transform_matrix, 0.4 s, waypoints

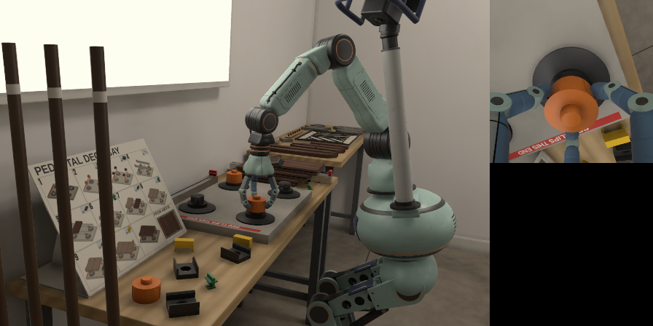R 305 379 82, 0 1 -100, -50 87 0, 52, tips 0 -34 146, 29 16 146, -29 18 146. Base. Camera -94 1638 499, 32 -92 -22, -94 -34 5
matrix: -0.867 -0.499 0.004 0.305 -0.498 0.867 0.007 0.379 -0.007 0.004 -1.000 0.082; gripper: 0.052; thumb: 0.000 -0.034 0.146; index: 0.029 0.016 0.146; middle: -0.029 0.018 0.146
base: 0.000 0.000 0.000

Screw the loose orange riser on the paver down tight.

matrix: -0.929 0.370 0.001 0.305 0.370 0.929 0.000 0.379 -0.001 0.001 -1.000 0.082; gripper: 0.037; thumb: 0.000 -0.020 0.142; index: 0.013 0.008 0.140; middle: -0.013 0.005 0.139
